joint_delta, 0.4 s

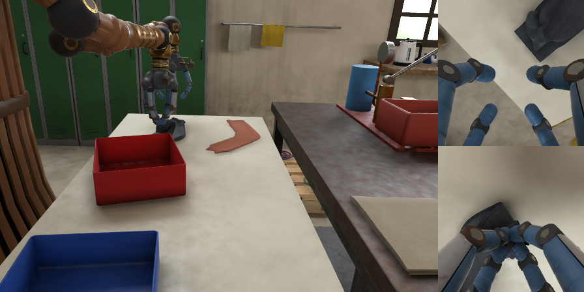R joints -27 34 -62 67 27 -94 -81, 387 271 79, 2 -16 -99, -96 28 -6, 3, tips 0 -10 178, 11 -2 178, -1 13 178, -16 1 177. L joints 24 -5 23 107 2 -102 59, 355 560 102, 0 0 -100, 27 -96 0, 65, tips 0 42 179, 42 0 178, 0 -43 179, -42 0 179. Torso joints 611. Camera 740 -857 442, -11 92 -36, 99 13 3

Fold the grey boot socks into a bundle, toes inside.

R389569518307554589412497t500529478i462502468m501459468r536499473 L500499499501501500501499t500501500i500500500m500500500r500500500
